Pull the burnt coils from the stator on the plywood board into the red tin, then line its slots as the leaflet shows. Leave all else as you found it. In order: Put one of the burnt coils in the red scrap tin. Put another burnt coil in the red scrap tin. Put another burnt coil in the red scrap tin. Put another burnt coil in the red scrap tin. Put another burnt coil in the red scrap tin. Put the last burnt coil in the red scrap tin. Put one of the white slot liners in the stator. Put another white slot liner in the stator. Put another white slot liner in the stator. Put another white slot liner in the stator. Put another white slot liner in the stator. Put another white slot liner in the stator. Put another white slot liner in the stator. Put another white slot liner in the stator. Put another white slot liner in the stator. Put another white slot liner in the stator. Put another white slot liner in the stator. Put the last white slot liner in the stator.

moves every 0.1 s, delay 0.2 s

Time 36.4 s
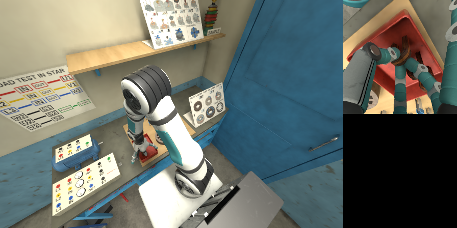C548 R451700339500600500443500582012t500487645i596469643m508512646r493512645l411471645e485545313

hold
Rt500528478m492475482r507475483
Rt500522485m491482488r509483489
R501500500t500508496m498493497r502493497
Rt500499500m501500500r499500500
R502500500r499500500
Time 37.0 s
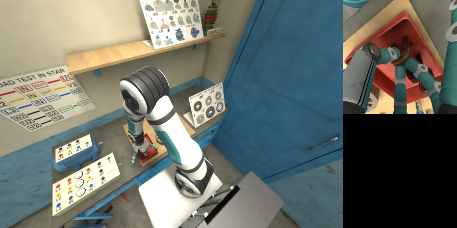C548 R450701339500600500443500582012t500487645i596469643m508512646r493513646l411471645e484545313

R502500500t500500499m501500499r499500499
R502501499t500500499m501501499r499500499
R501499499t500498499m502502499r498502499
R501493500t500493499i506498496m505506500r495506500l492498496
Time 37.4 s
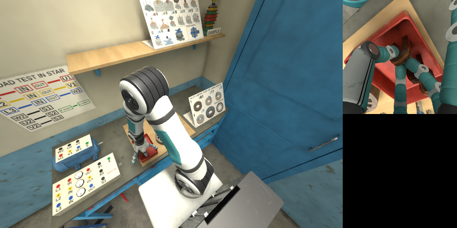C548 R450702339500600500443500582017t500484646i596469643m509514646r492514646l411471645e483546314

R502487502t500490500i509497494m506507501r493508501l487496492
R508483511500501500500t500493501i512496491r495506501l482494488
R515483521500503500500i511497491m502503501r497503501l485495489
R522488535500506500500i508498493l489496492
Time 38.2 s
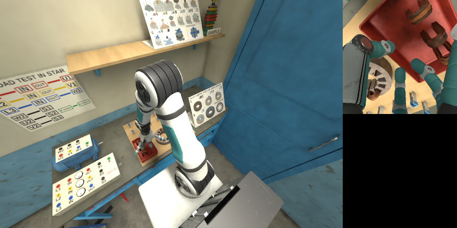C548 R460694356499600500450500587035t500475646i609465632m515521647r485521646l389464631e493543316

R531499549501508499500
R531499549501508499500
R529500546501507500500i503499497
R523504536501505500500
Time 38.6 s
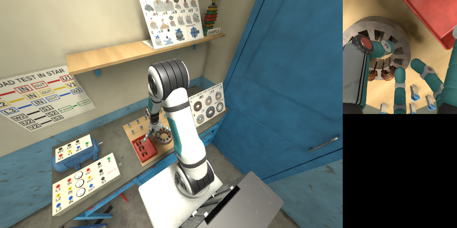C548 R474694379500600499462500592035t500475646i611464631m515521647r485521646l388464629e500547329

R516507524501503499500
R508505511501502499500
R502502503
hold
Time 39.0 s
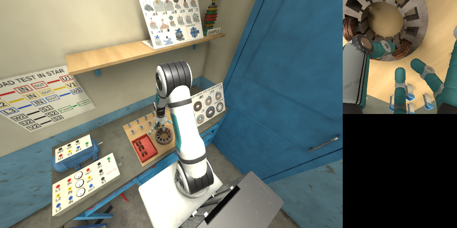C548 R481696390500600500467500594035t500475646i611464630m515521647r485521646l387464629e502550335

R500499499500500500500
hold
hold
R501510499t500501500i501499499m499498500r500499500
R501519499t500505500m498496500r502496500
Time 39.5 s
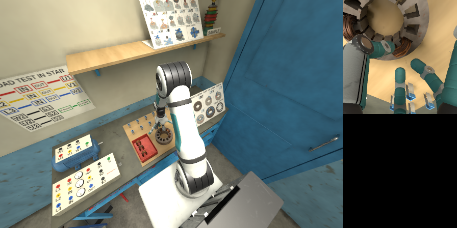C548 R481697391500600500467500594035t500475646i612464630m515521647r485521646l387464629e502551336

R500515499
Rt500505500i501500499m497496500r503496500
Rt500505500m497496500r503496500
Rt500505500m497496500r503496500
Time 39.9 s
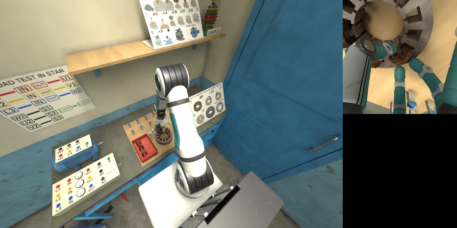C548 R481702390500600500467500594028t500479646i612463630m513518647r487518646l387464629e501554339

R501499500t500505500m497496500r503496500
Rt500505500m500499500r500499500
Rt500505500m500500499
Rt500505497m496494497r504495497
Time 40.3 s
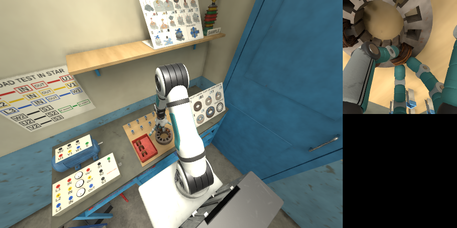C548 R481702391500600500467500594019t500485647i611464631m511515647r489515647l387464629e501554339

Rt500516489i499500501m489485490r511485490l504501504
Rt500525480i496501503m483477482r516477482l506502505
Rt500528478i493502505m483476480r516476481
R501495499i493502506m486477482l506502505
R501491499i494502505l506502505
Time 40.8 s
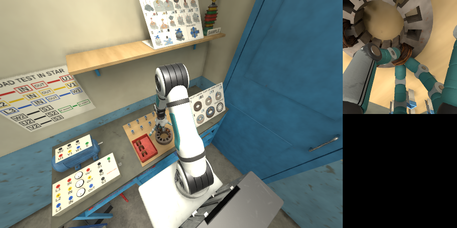C548 R481702391500600500467500594013t500487645i610464632m508513646r492513646l390464632e501554339

R501486499i494502504l506502505
R501484499i496502503m488476483r513477483l506502504
R501476500l506502504
R499467499
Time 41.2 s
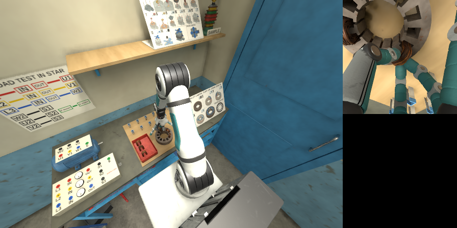C548 R481698391500600500467500594012t500488645i600467640m507513645r492513645l398467638e502551336

R488465491500497500500i502499498m488476482l506502503
R476471483500494500500
R465483477500492500500
R459494474499491500500m489476482r512476482l505501502
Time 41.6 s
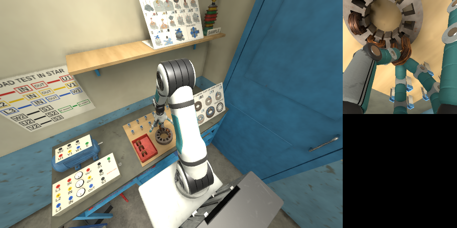C548 R477686388500600500465500593012t500488645i597469642m507513646r492513646l405469642e503545326

R457499472499491500500
R457499472500490501500
R458500472500490501500
R461502474500491501500
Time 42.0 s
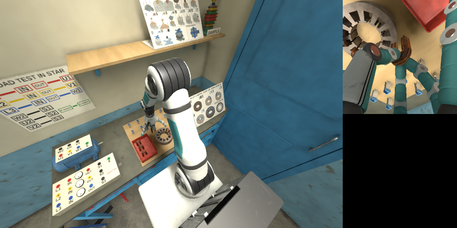C548 R462683379501600500454500589012t500487645i595469643m507513646r492513646l409470644e498544322

R473508482499494501500
R486513490499497501500
R496510497m490475482r511476482
hold
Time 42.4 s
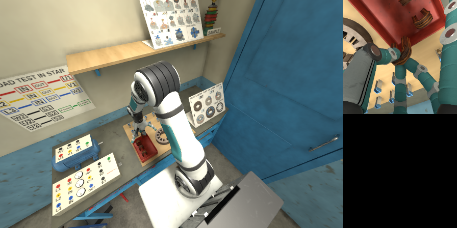C548 R446686368500600500443500582012t500487645i595469643m507513646r492513645l410471645e489546320

R502499499500500500500
hold
hold
R501506500
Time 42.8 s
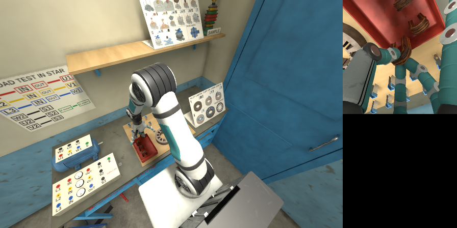C548 R445688368500600500443500582012t500487645i595469643m507513646r492513645l410471645e489546320

R502513500t500528478m491475482r510475482
R502522500
R501526500
R501523500
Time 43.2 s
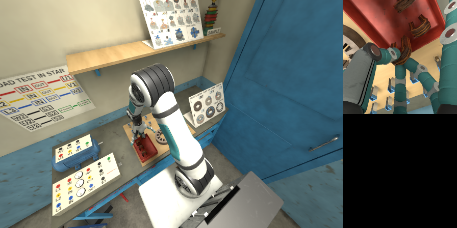C548 R445692368500600500443500582012t500487645i595469643m507512646r492513645l410471645e486549323

R501515500
R502506500
R502501499m492475483r509476483
hold
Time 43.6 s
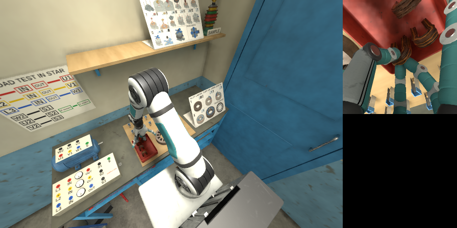C548 R445701368500600500443501582012t500487645i595469643m507512646r492512645l410471645e483553326

R501499500
Rt500522484i504499498m491483488r507481488
R501500500t500508496i501500499m498493497r502493497
Rt500499500i499500500m501500500r500501500
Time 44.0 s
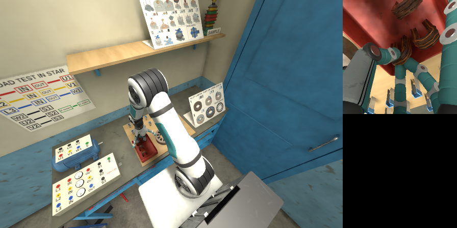C548 R445701368500600500443500582012t500487645i595469643m507512646r492512645l410471645e483553327

R501500500i499500501m501500500
Rt500500499m501501499r500501499
R502500500t500500499r499500499
Rt500497500i502500499m502502500r497502500l496499498
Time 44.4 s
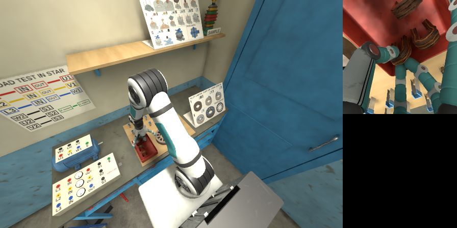C548 R445701368500600500443500582016t500484646i595469643m508514646r492514646l410471645e483553327

R501494499t500492500i508498495m506506501r494506501l490497495
R502487500501499500500t500489500i509497494m507507501r493508501l484495491
R510483501501496500500t500493501i512496491m505505501r495505501l485495490
R521483502500492500500r498502500l488496491
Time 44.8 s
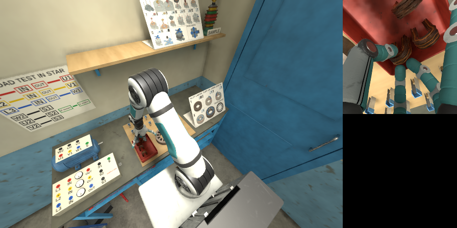C548 R445699368500600500442500582029t500477646i601467639m512518646r487519646l402468640e484552326

R535488505499486500500i505498496l492498493
R547494508500481500500i504499497l494498495
R553498509500479500500i504499497
R553499509500479500500i504499496
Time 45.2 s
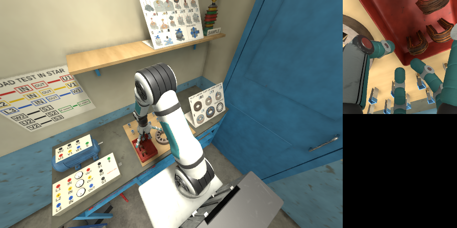C548 R455694370500600500430500572035t500474647i608465634m515521647r485521646l390464632e490548324

R553500509500478500500i504499496
R553500508500478499500
R552499508501478499500
R550500508501480499500
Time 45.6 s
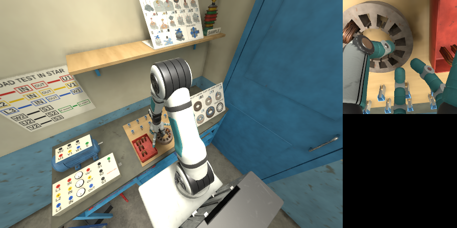C548 R480694374499600500409499542035t500474647i612464630m515521647r485521646l387463629e503545326

R539504506500484499500
R525507504500490499500
R511505502500495499500
hold
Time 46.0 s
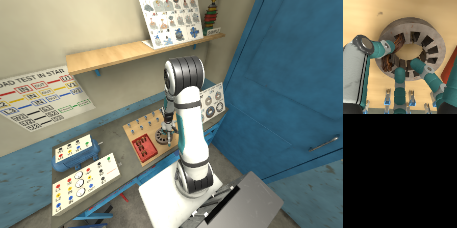C548 R496696377499600500402499520035t500474647i613464629m515521647r485521646l388463629e510545329

R501500499
hold
R501499499
hold
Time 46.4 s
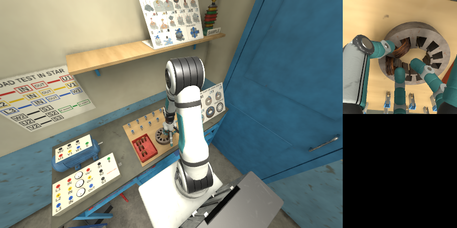C548 R497697377500600500402500519035t500474647i613464629m515521647r485521646l388463629e510545330

hold
R500499498
hold
hold
hold
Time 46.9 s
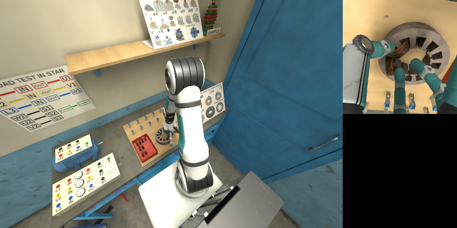C548 R497697376500600500402500519035t500474647i613464629m515521647r485521646l388463629e510545329

R501510500t500505500m498497500r501498501
R501519500t500506500m497496500r502497501
R501515499t500506500m497495500
R501504499501500501500t500506500m497495500r504495500
R501499499t500506500m497495500r504495500
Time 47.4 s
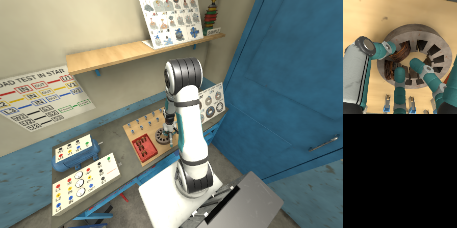C548 R497702377500600499402500519029t500479647i613464629m513518647r486519647l388463629e509548334

Rt500506499m497495499r504495499
Rt500506499m499499499r504495499
Rr501499499
Rt500512493i497500502m493490494r507490494l501501501
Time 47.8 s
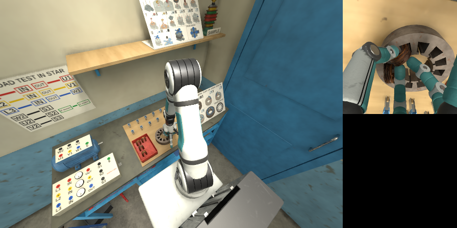C548 R497702377499600500402499519018t500485647i613464629m511515647r490515647l388463629e509548333

Rt500523484i494501505m486481486r512482486l504501503
Rt500530475i494502505m482474479r517475479l507502506
Rt500529477i494502505m484475480r516476480l506502505
Ri494502505m486476481r515476481l506502505
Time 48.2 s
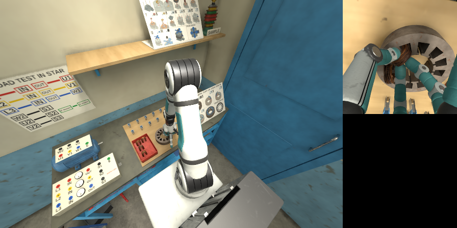C548 R497702376499600500402499519013t500488646i609464632m508514646r492514646l391464633e509548333

R501494499t500528478i494502505l506502505
R501490499i494502504l506502504
R501485499i494502504m487475482r513476482l506502504
R500482500i494502504
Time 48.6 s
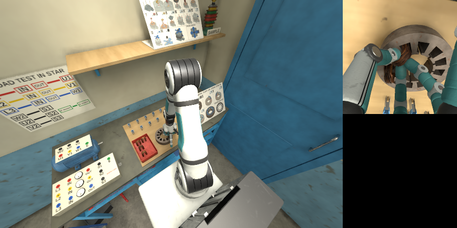C548 R497700376499600500402499519013t500488646i602467638m507514646r492514646l398467638e509547332

R500472499i493502504l505502503
R497463497500502500500i493502504l505502503
R485466487500510500500i494502503l505502503
R472476475499517500500i495502503m488475482r513475482l504501502
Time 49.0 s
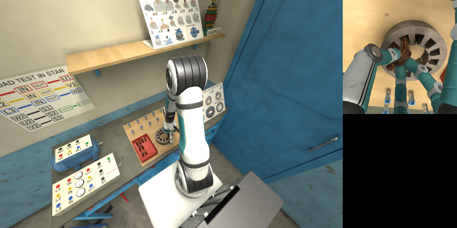C548 R497691376499600500402499519013t500488646i595469642m507513646r492514646l403468641e511543326

R462488468499522500500
R459496465500524500500m488475481r512475481l503501501
R458499464500525500500
R459500464500526501500l503501501
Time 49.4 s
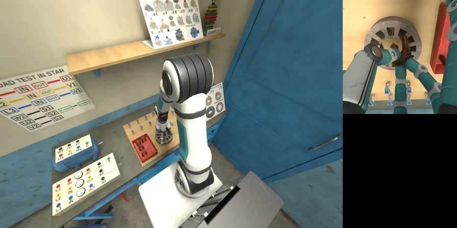C548 R482683364500600501412500548012t500488646i590471645m508513646r492513646l408470644e508537312

R459500464499525501500
R461503466499524501500
R472509475499517501500m489475482r511475482
R485514486499510501500
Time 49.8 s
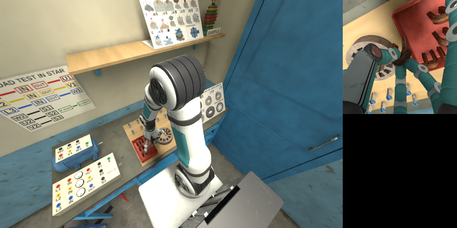C548 R466683351501600501432500573012t500488646i589471645m508513646r492513646l411471645e504536307

R495511495
R499504499500501501500
hold
R502499499
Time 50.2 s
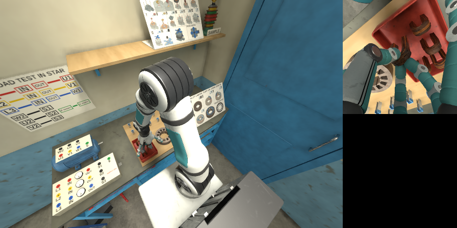C548 R460688346500600500443500582012t500488646i589471645m508513646r492513646l411471645e498538308

R502500499t500529477m490474482
R502506500
R501513500
R501522500
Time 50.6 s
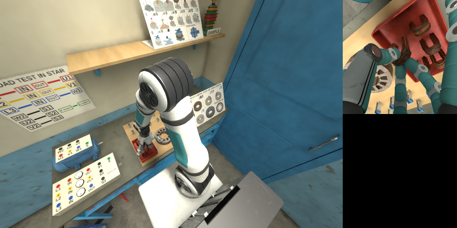C548 R460688346500600500443500582012t500488646i589471645m508513646r492513646l411471645e498538308

R501526500
R502523500500500501500m490474482r510475482
R502515500
R502507500
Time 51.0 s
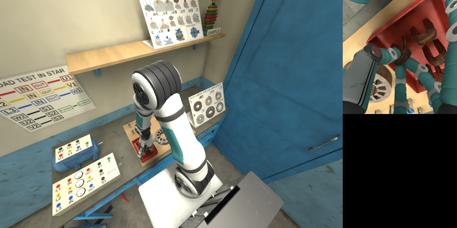C548 R460699346500600500443500582012t500488646i589471645m508513646r492513646l411471645e490543316

hold
hold
hold
R501500499t500516490m494487492r506487492
Rt500501500m500499500r500499500
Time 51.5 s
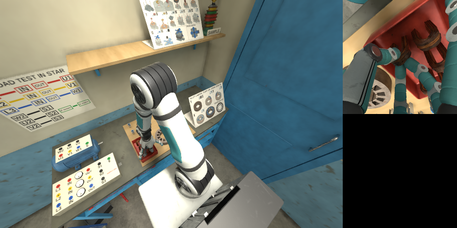C548 R460701346500600500443500582012t500488646i589471645m508513646r492513646l411471645e489545317

R501500500t500499500m500501500r500501500
R501500500m501501500r499501500
R502500500t500500499
Rt500500499m501500499r499500499
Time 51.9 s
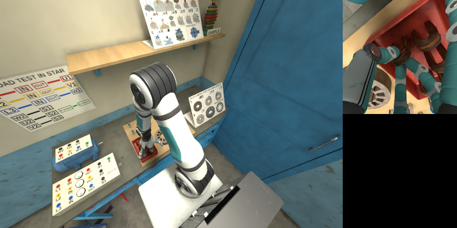C548 R460701346500600500443500582017t500485647i589471645m509515647r492515647l411471645e489545317

R502494500t500495499i502499499m503503499r497503499l498500499
R502488501500501500500t500490500i512496493m507507500r493507500l489496494
R507483506500506500500t500489500i516495490l484495491
R513482515500514500500t500493501i516495489m504504501r496504501
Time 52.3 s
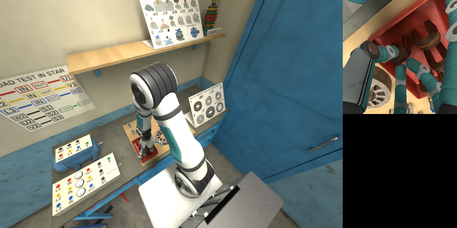C548 R460699346500600500443500582024t500481646i592470644m511517646r489517646l408470644e490544316

R522488527500524500500i512496491l488496491
R530495537500533500500i509497493l491497492
R534499541500537500500t500501500i506498495l493498494
R534500542500537500500l495498496
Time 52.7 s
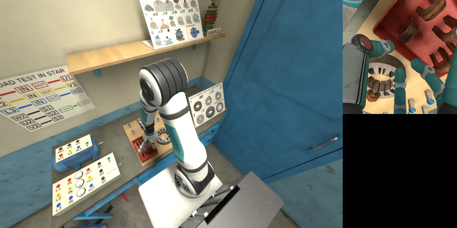C548 R467694355499600500466499594036t500474647i608465633m515521646r485521646l394465635e496541316

R533499542500537499500
R533499542500538499500i502499498
R533500541501537500500
R532501539501535500500
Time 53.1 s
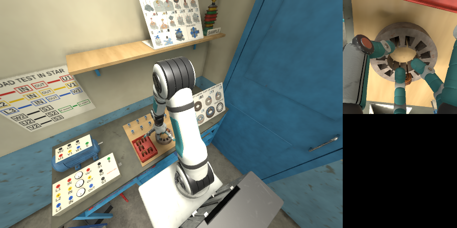C548 R480694372500600500521500598036t500474647i611464631m515521646r485521647l387463629e502544324

R525503529501527499500i501500499
R516506518500517499500
R507505508501508500500
R502502502
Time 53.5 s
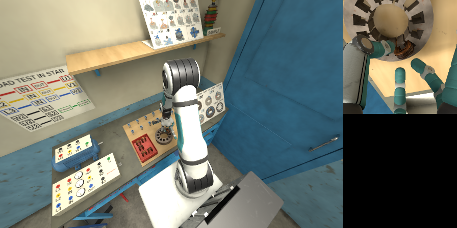C548 R492696387500600500564500577036t500474647i613463629m515521646r485521647l387463629e508548334

hold
hold
R500509500t500504500m498497500r502497500
R500518500t500505500m497496500r503496500
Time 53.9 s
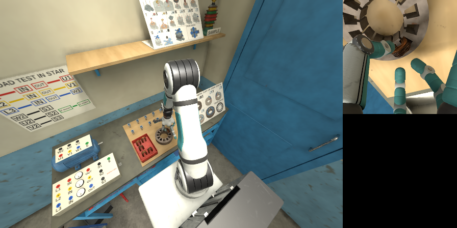C548 R493697388500600501566500575036t500474647i613463629m515521646r485521647l387463629e508549334

R501515499t500505500
R501505499t500505500m497496500r503496500
R501500498500500500500t500505500m497496500r503496500
Rt500505500m497496500r503496500
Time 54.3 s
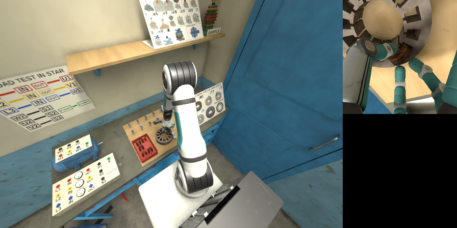C548 R493702388500600500565500576027t500479647i613463629m513518647r488518647l387463629e507552338

Rt500505500m497496500r503495500
Rt500505500m500500499r500499500
Rm500500499
Rt500511493i497501502m493490494r507490494l501501501
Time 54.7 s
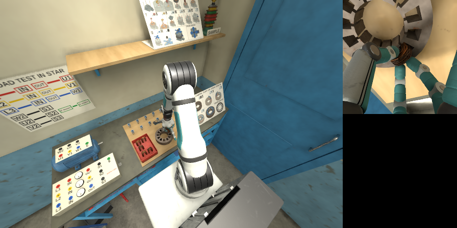C548 R493702388500600500565500576018t500485647i613463629m510515647r490515648l387463629e507552338

Rt500522484i494502505m486481487r513481486l504502504
R501499500t500529476i494502505m482475480r518474479l506502505
Ri494502505m484476481l506502505
R501494499i494502505m486477482r515476481l506502505
R501489499i494502505m487477482l506502505
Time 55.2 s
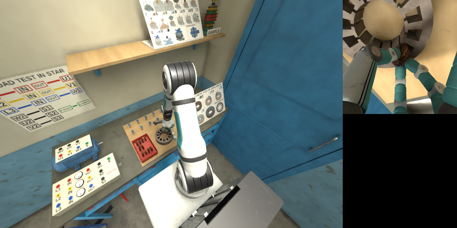C548 R493702388500600500565500576012t500488646i608465633m507513646r492513646l392465633e507552338

R501483499i494502504m487476482r514476481l506502505
R500480499i494502504l506502504
R499469499500499500500i493502504m488476482l503501502
R495461496500495500500i493502504
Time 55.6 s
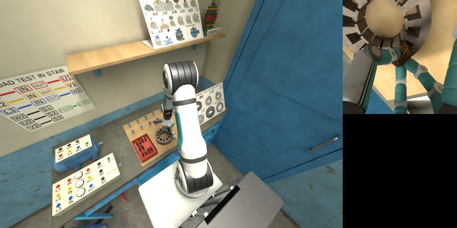C548 R493699388500600500565500576012t500488645i602467638m507513646r493513646l397467638e508550336

R482467485500482500500i493502504r513475481l503501502
R468480473499469499500i494502503
R458491467499461499500
R456497465500459500500
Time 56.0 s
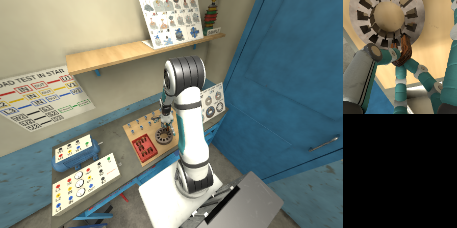C548 R487684384500600501551499586012t500488645i593470643m507513646r493513646l402468641e507541322

R456499465500458501500
R456499464499458501500
R456500465499458500500i499500501m489475483
R459502466500460500500
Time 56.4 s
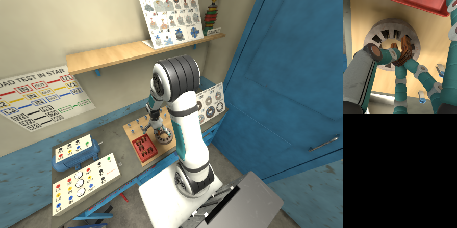C548 R469683370500600501492499600012t500488645i590471644m507513646r493513646l403469642e501540315

R471508475500471501500
R484513486499483501500r512475481
R495511495499493501500
R500504499
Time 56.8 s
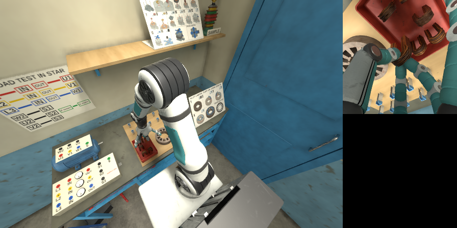C548 R453685358501600501445500584012t500487646i590471645m508513646r493513646l404469642e494541314

hold
hold
Rm490475482r511475481
hold
